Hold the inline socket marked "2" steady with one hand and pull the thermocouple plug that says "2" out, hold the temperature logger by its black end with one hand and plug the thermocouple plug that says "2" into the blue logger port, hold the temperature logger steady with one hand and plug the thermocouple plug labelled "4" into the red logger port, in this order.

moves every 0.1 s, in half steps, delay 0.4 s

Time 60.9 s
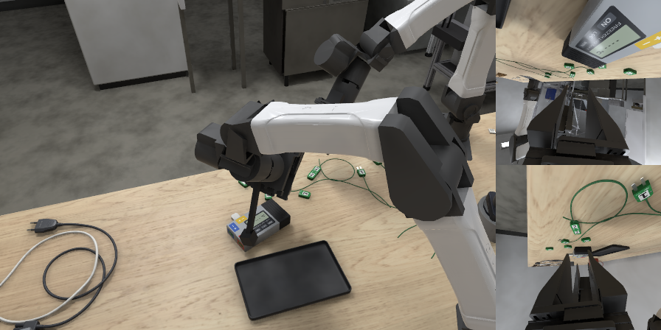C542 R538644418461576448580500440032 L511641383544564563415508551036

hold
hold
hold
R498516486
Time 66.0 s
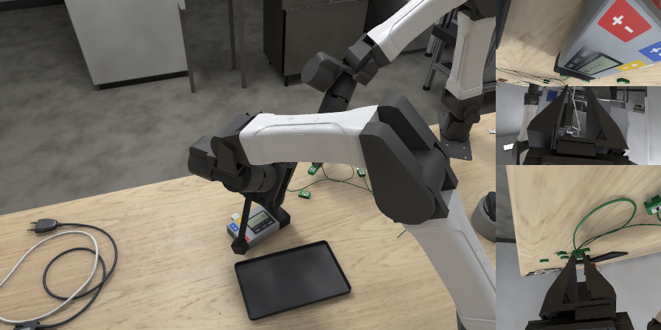C542 R535650416466574442582493443015 L514644388546564562417506555036

L566466577
R499482494 L559468571510498497500
L546476555506496499500
L534484542502496502500
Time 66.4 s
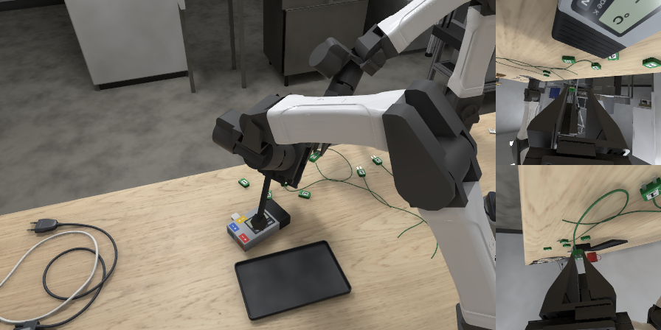C542 R536645419460568438580493441015 L523640398548561563418505557036

L523488529500496502500
L518492518
L511492509500496502500
hold
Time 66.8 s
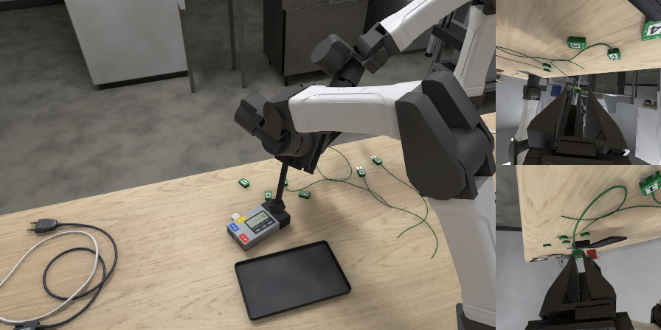C542 R536645418459566437580493441015 L531640406549560563418506558036

hold
L500484504501498506500
hold
hold
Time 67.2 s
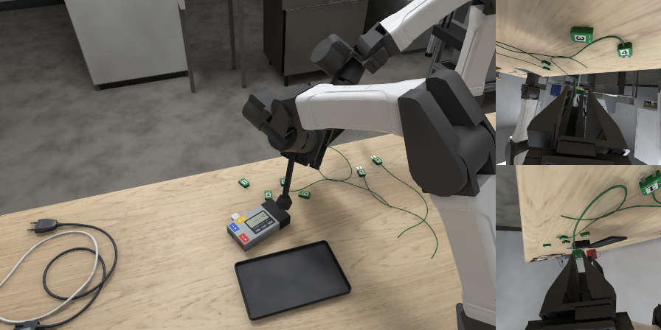C542 R536645418459566437580493441015 L534641408550560563418508557036

L498496518501500506497
L499506532503500506494
L500508538
L502508538
L501508532
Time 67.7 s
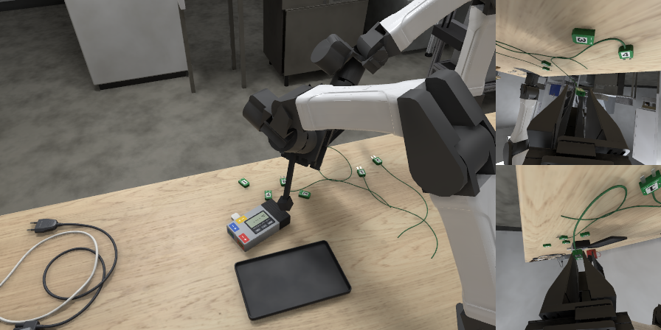C542 R536645418459566437580493441015 L533641408549560563418509556036

hold
hold
hold
hold
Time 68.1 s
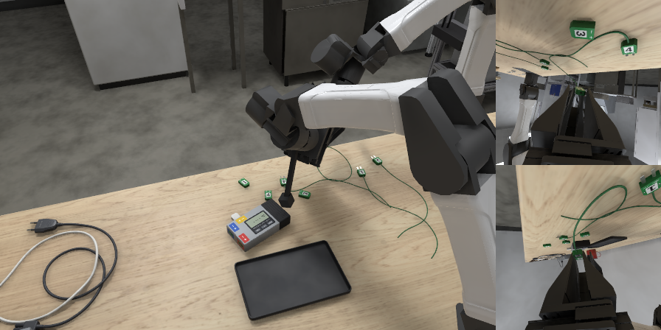C542 R536645418459566437580493441015 L535641411549559564418507557030

L493510511498498504470
hold
hold
L495510512498500502500
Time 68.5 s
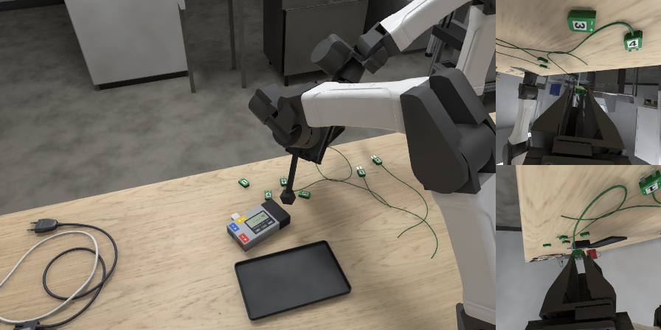C542 R536645418459566437580493441015 L535641412549559564418507557030

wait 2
R517506510501504494500 L482508498495496506500
R534522522504508484500 L471506485493492507500
R553534534509512473500 L459504473489490509500
R570544544512514465500 L451502465487486511500
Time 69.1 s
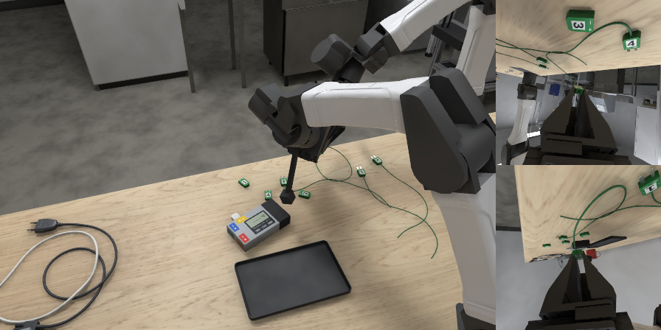C542 R536645419459566437580493441015 L534641412548560564417506556015

R579548553514512463500 L450498460487486511500
R584548557516510462500 L448494456485486512500
R588544560514512459500 L448490456
R588538558512514459500 L448486456
R574520544 L455478469
R544492525505502487500 L479470488497496510500
R511466511501496506500 L505468509504502504500
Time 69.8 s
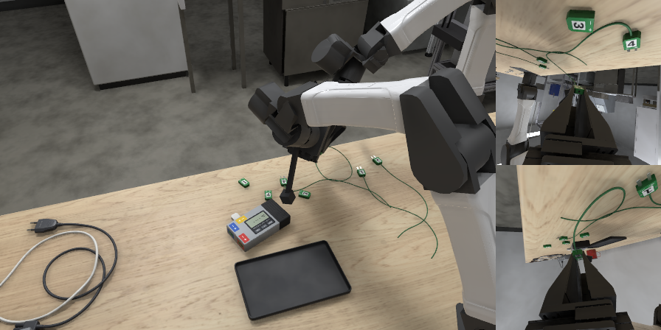C542 R539647421461570439578490439015 L533641410547562563416508554015

R486450500496492520500 L522470522510508501500
R465436490491490531500 L535470534514510498500
R454426483486488537500 L544468543517514496500
R452428483486488535500 L542470543519514496500
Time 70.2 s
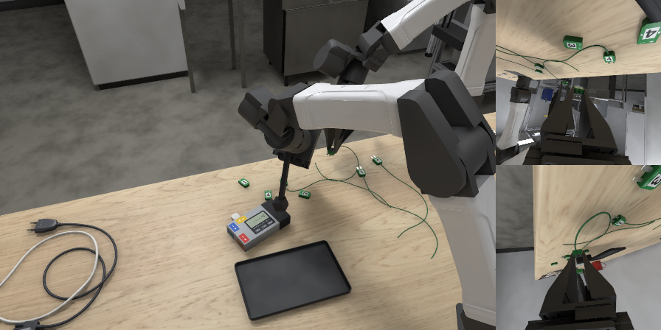C542 R547649426469576442574482436015 L528641407543565563414508550015

L530472535
hold
hold
hold
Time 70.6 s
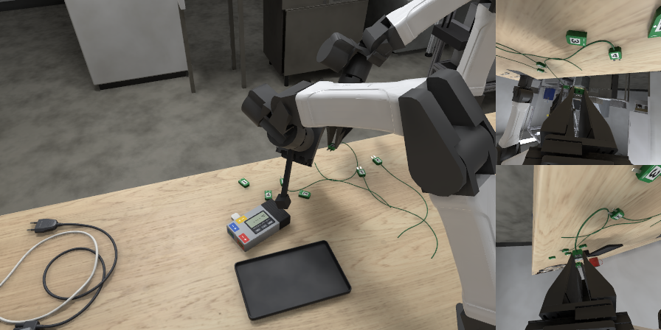C542 R545645424465572439578486439015 L533641409546563562416509554015

R506470499504502502500 L496488516505498507500
R534468500511508491500 L492496517501494512500
R554452500518514486500 L486502517498490520500
R566436499522518482500 L484512516491486525500
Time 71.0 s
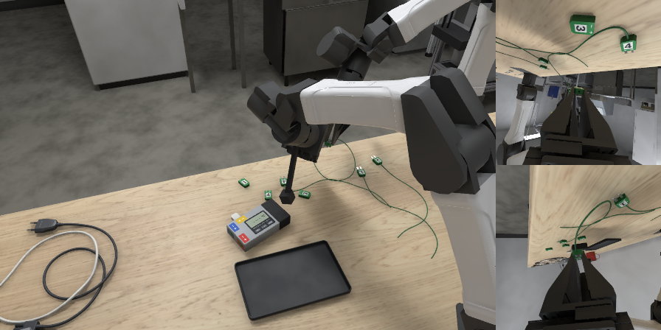C542 R543643424463569437579488440015 L534640411548561563417508555015

R569422497524522486500 L488526517485482529500
R564414499525524491500 L494536517481478528500
R565416497527528493500 L502558516478478522500
R567422491529530493500 L509576511474480513500
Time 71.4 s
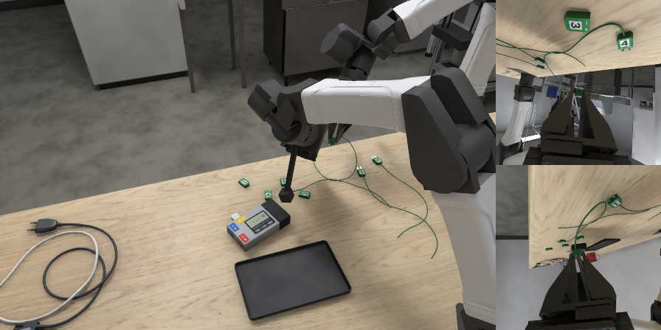C542 R548639423464573441578488438015 L533641412544564563416505553015

R568430483525530493500 L512574503479484506500
R567434475521530494500 L510570497484488500500
R555440476514526498500 L509566491484490496500
R539446476508522499500 L509562487
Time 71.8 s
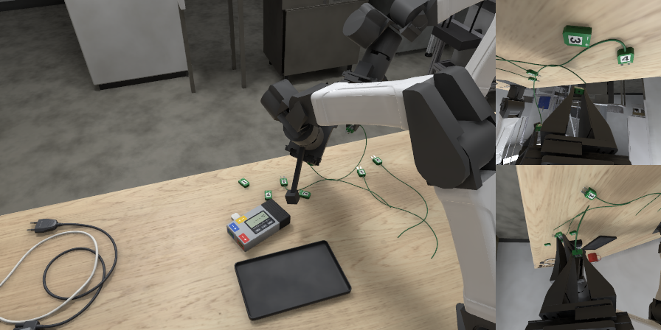C542 R556628421461578451573494432015 L535649414535573559412504548015

R524458486504518500500 L509550489488496497500
L507540493
L507534495492498499500
hold
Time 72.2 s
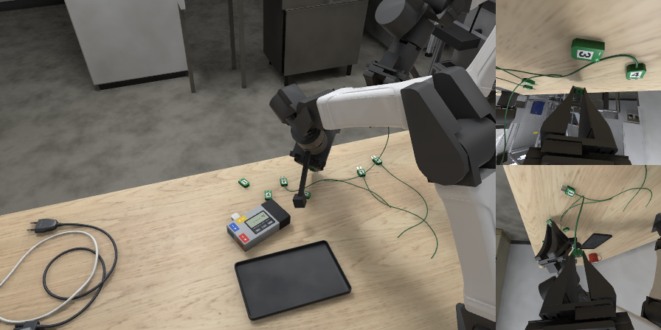C542 R564620415459581459569498427015 L536654413532576556410506543015

R504484502500506502500
hold
hold
hold
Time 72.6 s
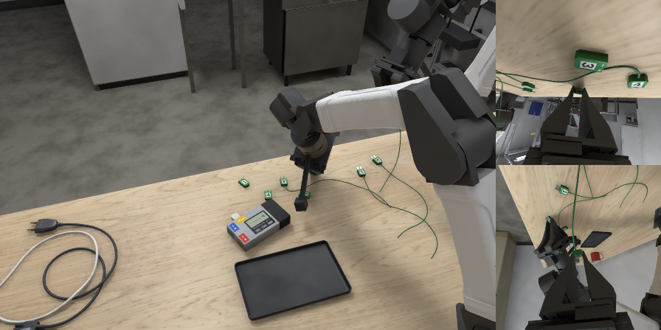C542 R565618414458582462565498424015 L536655413532576556410507543015

L505530494492498499512
R500484500 L505526494
hold
R496484500501504506500 L505518494494500497500
R487486493503508508500 L505490494496498500500
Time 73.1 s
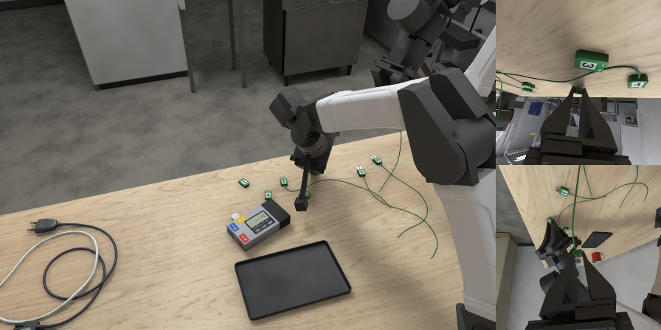C542 R565618414458582462564498423015 L536655413532577556410507543024

R476486481507516513500 L501460492498498502500
R472486461508526517500 L490438481496492502500
R467486436510538519500 L473420467494486503503
R469484412510548521500 L455406449493476507500
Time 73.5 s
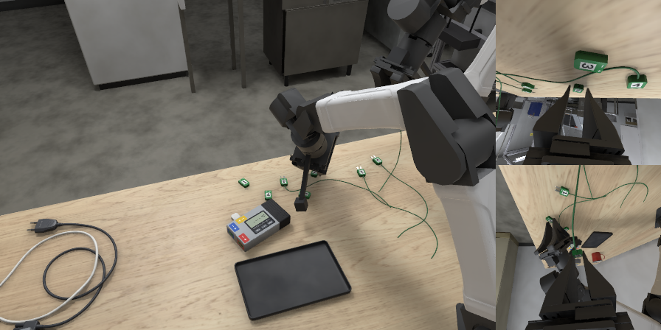C542 R565618414457582463564498423015 L536655413532577556410507542027

R473484399508556521500 L441400433495466512500
R481486395508562519500 L426406420496454516500
R489490400508564515500 L423420413496448518500
R488496402509566513500 L438450401492444515500
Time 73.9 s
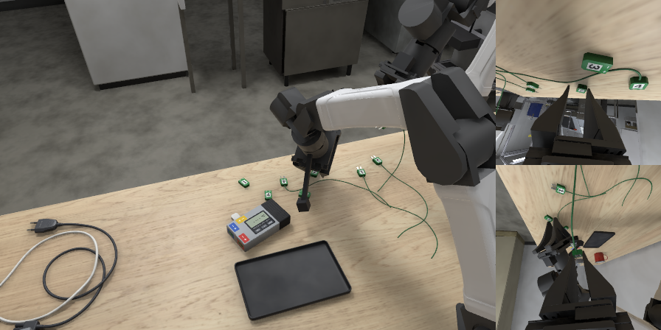C542 R565618407452582470559505419015 L536652410532578554409510540030

R490504408509568511500 L455474397491442511500
R484516410509568509500 L465488392489442509500
R476524409507568509500 L472492388487440507500
R466534406501566510500 L474490387487440505500
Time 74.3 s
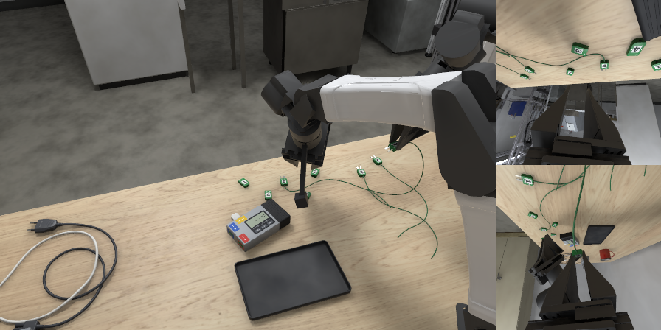C542 R564617392443580482544511411015 L527640401517580558403504524030

R458544407495560512500 L474488387487440505500
R450564426487552513500 L476490385488440503500
R443580454483542512500 L481494381488440503500
R446580482481532512500 L489498378484440498500
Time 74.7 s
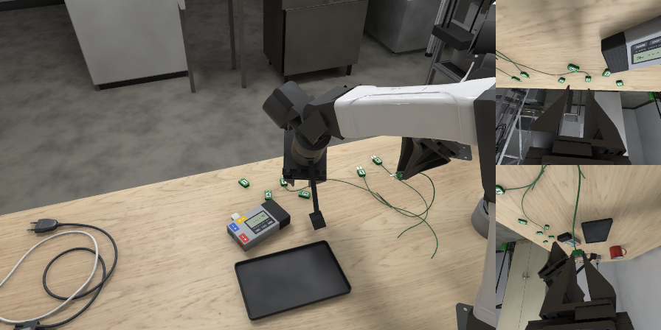C542 R560619373437578500517514402015 L523640384501584554400503497030

R450574495480522514500 L498500373483440494500
R459594510487514509500 L499500375483442494500
R470612519494508501500 L506502372483442490500
R477612524498506500500 L512502373483442490500
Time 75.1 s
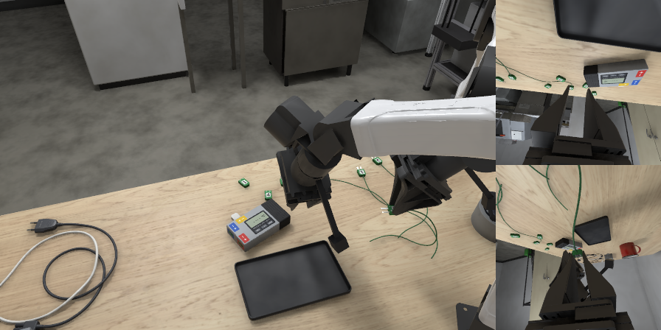C542 R555628363436576508498509400015 L521640368488587547404503471030

R485606527498504498500 L519502375483442488500
R491594527503504494500 L528500384485444488500
R499584530505502492500 L535498395487448489500
R500564522505500492500 L539498414491458491500
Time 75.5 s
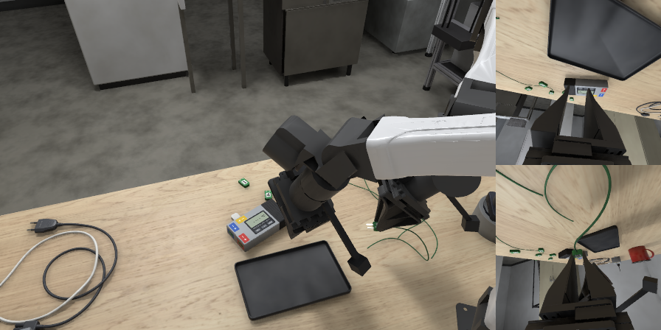C542 R552643367437577511492508401015 L519640352479590538415502448030

L537498434493466493500
L531498455
hold
hold
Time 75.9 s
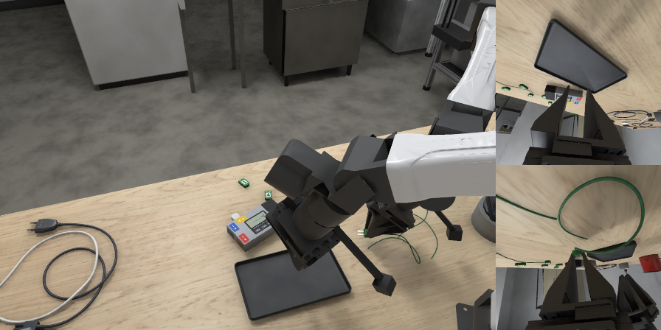C542 R552653372438577514490510401015 L521640338475593528429502430030

hold
hold
R507492511503498492500
R510462515
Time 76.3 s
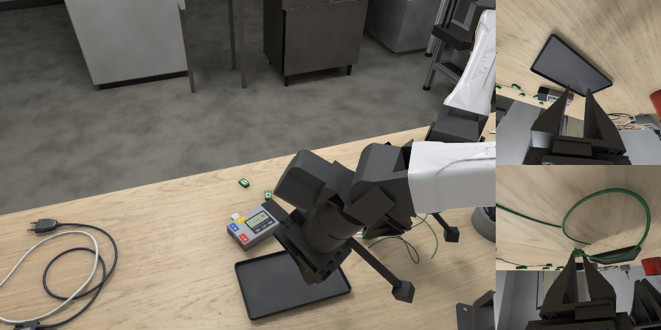C542 R552654372438577514490510401015 L524639334473593525434502425030

R514434520503498490500
R512406519
R499382508494498497500
R489372505486498502500
R483396508481498506500
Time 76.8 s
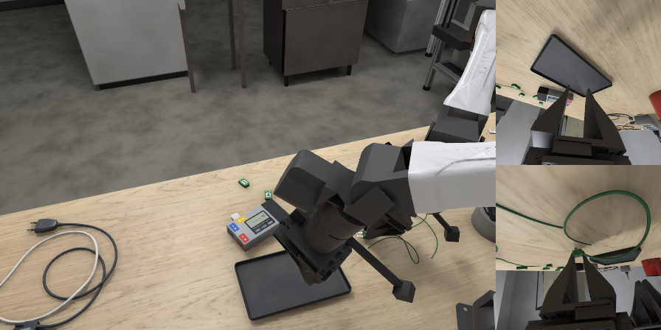C542 R553654373440578515490512401015 L524639334474593525435502424030

R480432520481498508500
R484472535483498508500
R491506547487498507500
R498534552
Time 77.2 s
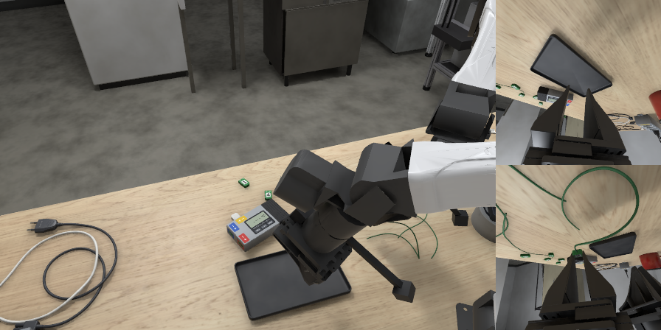C542 R552640373439578512490508401015 L524639334474593525435502424030

R501548548494496503500
R500562534496496500500
R502570518500498498500
R497556490500498500500
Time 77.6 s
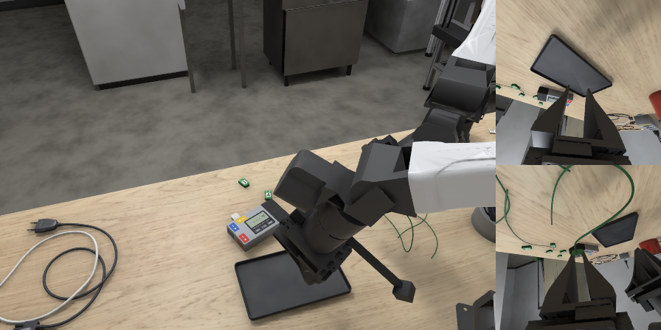C542 R551640380438578510489504401015 L524639334474593525435502424030

R492538461502500504500
R492536447504500502500
R492532443506500501500
R490516443
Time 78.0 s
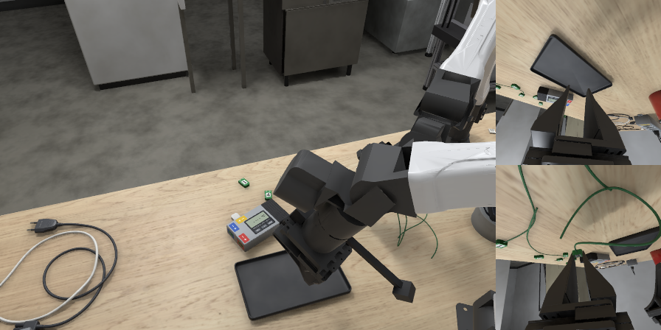C542 R553648386439578512489506401015 L524639334474593525435502424030

R489508455
R489504473502504502500
R493506487
hold
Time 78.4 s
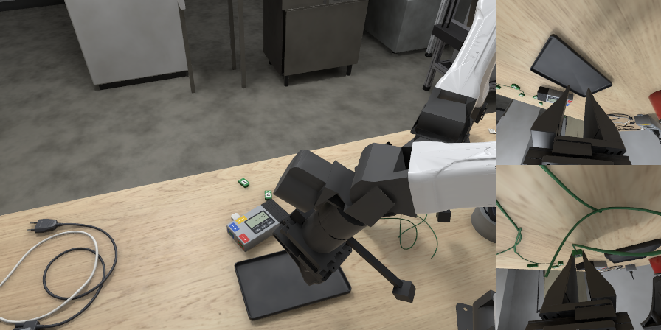C542 R552653379439579511491508401015 L524639334474593525435502424030

hold
hold
hold
R496514498504498502500
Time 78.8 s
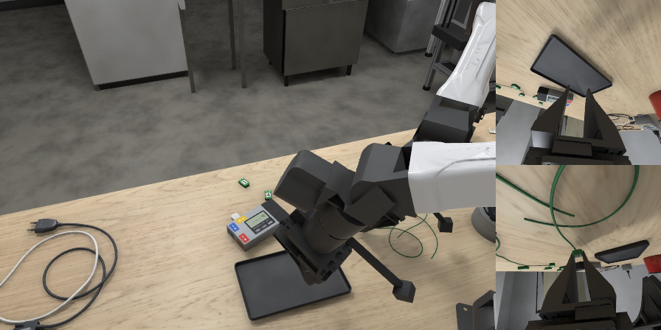C542 R551653375439578511491507401015 L524639334474593525435502424030

R496522496504494502500
R501530490502492500500
R507540489500488498500
R515546494503488494500
R520546498505488492500
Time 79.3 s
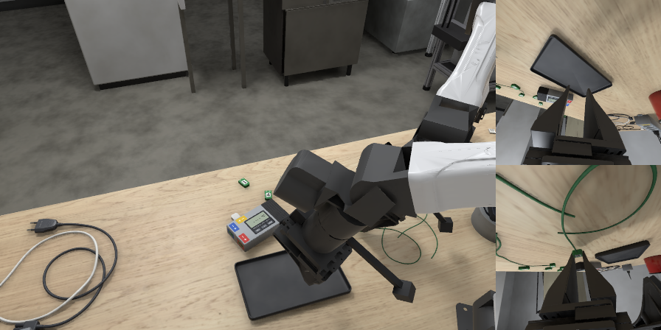C542 R551653375439579511491507401015 L524639334474593525435502424030

R518540498505490492500
R516532498505492492511
R513524495
R512522497505494494500
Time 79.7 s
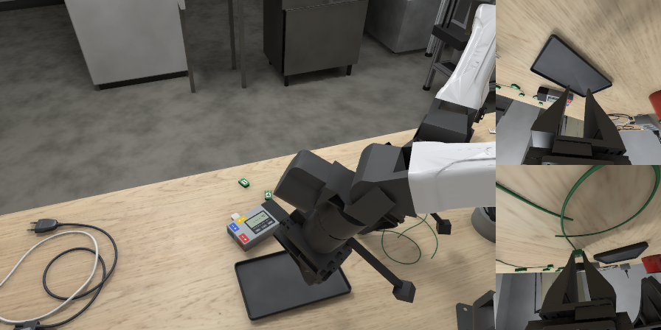C542 R551656375438578509493506400015 L524639334474593525435502424030

hold
R511520495
R511520495502494496500
hold
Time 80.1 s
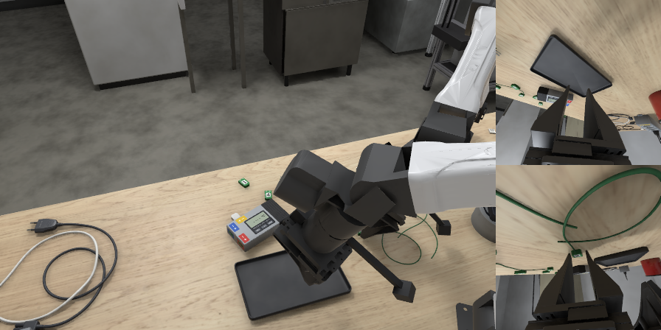C542 R551656375439578509494507400026 L524639334474593525435502424030

hold
R504494500501496494500 L511502487
R499468508499496494516 L509500489
R496454516497490492500
R493440523495484491538 L511500489
R474426521488474497500 L517500494496494500500
R448420517479464504500 L524502499
R428440512481454504500 L536504506493486505500
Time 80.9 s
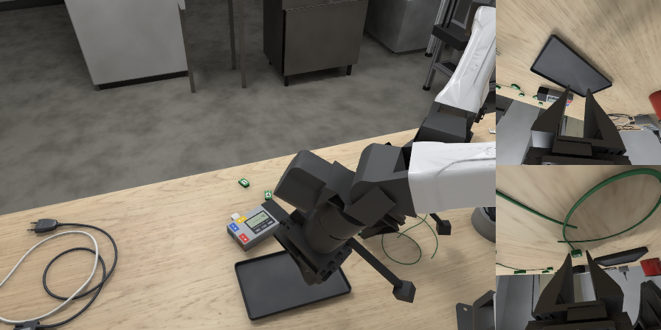C542 R551656375439579508495506400037 L524639334474593525435502424030

R412472511484446502500 L549506515493478507500
R408494510490440501500 L565508529495466510500
R410506511492438499500 L574512540495454512500
R412512511494436499500 L579526549493444509500
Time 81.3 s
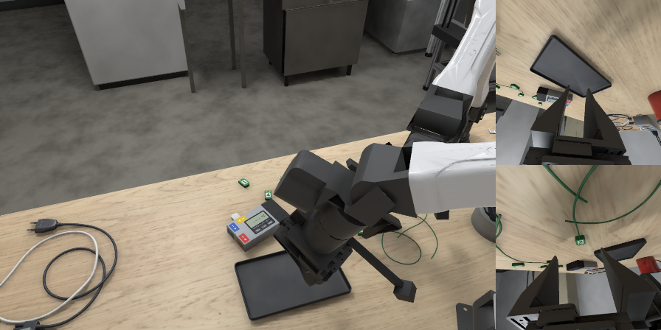C542 R548649378441581501502503400075 L525639334473593524436502423030

R415516509494436497500 L581536555491436505500
R417520509494438495500 L576534560494432503500
R419520509497440494500 L571524566495428506500
R415520505498446496500 L569522568497426506500
